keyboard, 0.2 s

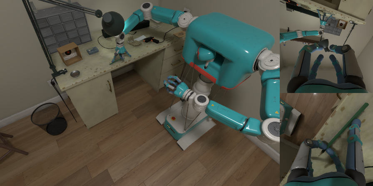R -148 768 1011, 1 100 2, -46 -1 89, 2, tips 0 -7 112, 81 0 120, 0 8 111, -81 0 120. L 160 604 588, -66 6 75, -34 86 -37, 27, tips 0 21 123, 21 0 123, 0 -20 123, -21 0 123. Camera 1540, 0 77 64, 100 -1 0

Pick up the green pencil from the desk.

R> d15 r11 w14 x2
